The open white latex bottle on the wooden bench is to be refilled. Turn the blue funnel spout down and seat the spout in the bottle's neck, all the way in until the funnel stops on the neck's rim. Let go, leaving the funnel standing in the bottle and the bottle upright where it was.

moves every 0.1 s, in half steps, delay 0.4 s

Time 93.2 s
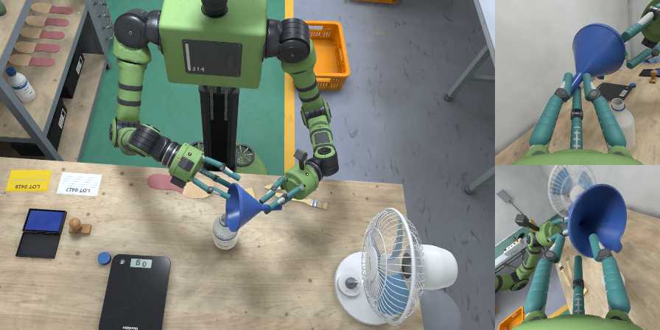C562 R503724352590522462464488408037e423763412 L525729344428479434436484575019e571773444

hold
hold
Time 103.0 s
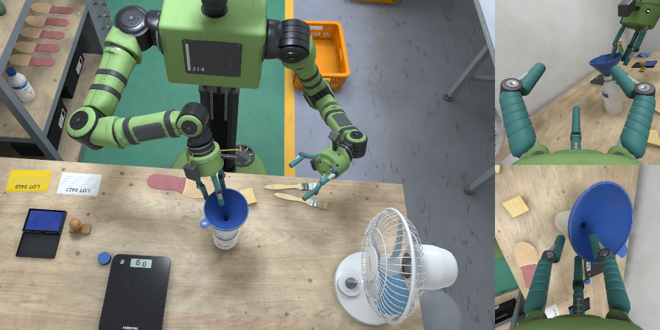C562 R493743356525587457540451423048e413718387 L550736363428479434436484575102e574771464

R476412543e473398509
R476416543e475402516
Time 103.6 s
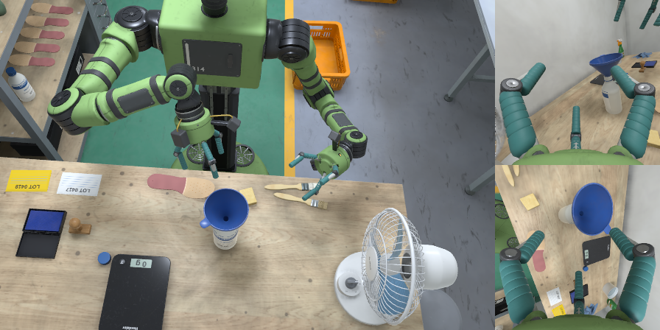C562 R487721367525587457540450423102e408701387 L550736363428479434436484575102e574771464

hold
hold
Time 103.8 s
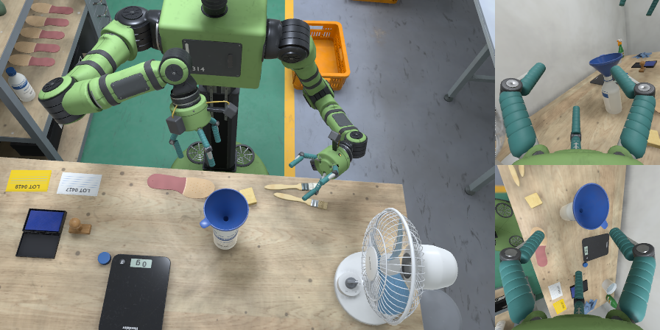C562 R485715371525587457540450423102e406693389 L550736363428479434436484575102e574771464

hold
hold
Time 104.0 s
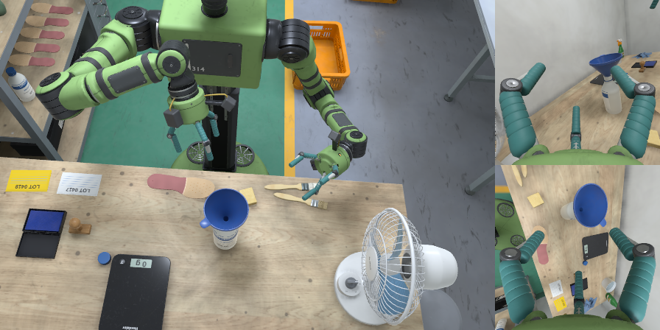C562 R484712372525587457540450423102e406690390 L550736363428479434436484575102e574771464

hold
hold
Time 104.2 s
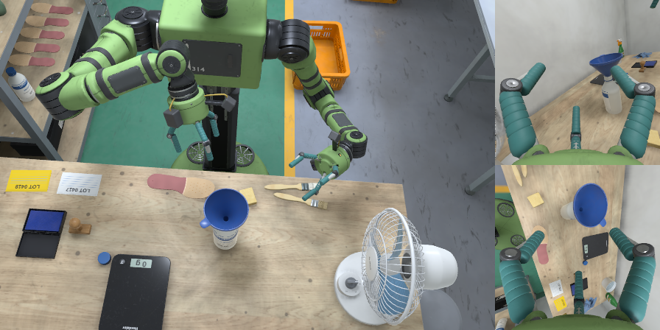C562 R484712372525587457540450423102e406690390 L550736363428479434436484575102e574771464

R500500500
hold
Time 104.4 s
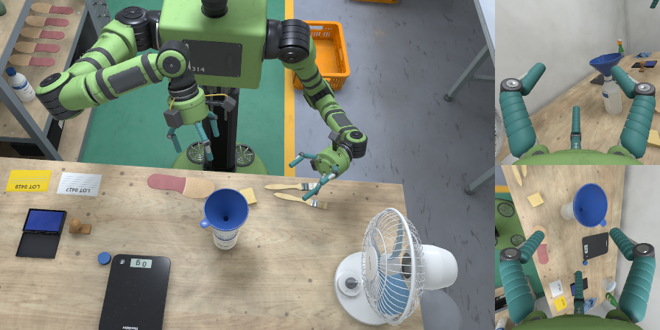C562 R484712372525587457540450423102e406690390 L550736363428479434436484575102e574771464

hold
hold
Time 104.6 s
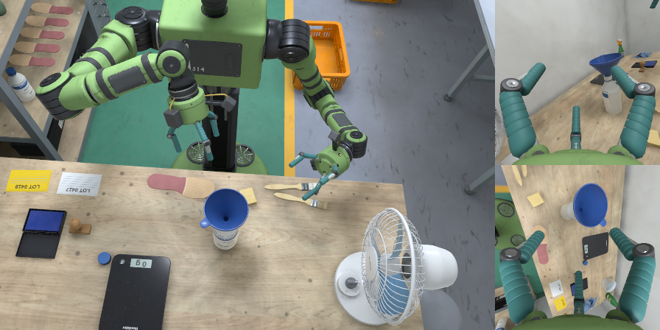C562 R484712372525587457540450423102e406690390 L550736363428479434436484575102e574771464

hold
hold
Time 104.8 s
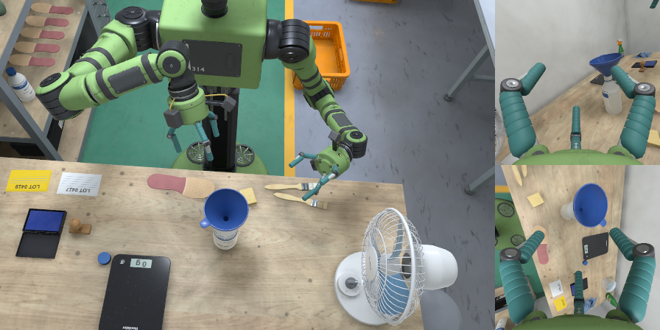C562 R484712372525587457540450423102e406690390 L550736363428479434436484575102e574771464

hold
hold
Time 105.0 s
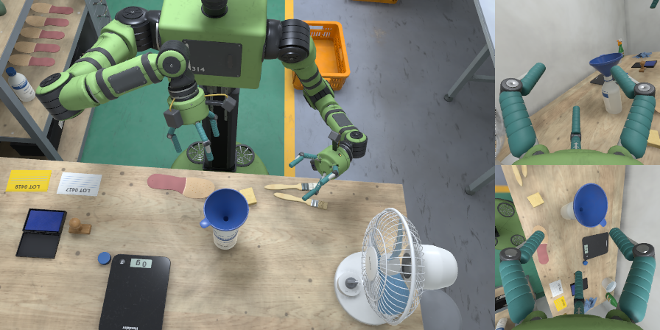C562 R484712372525587457540450423102e406690390 L550736363428479434436484575102e574771464

done
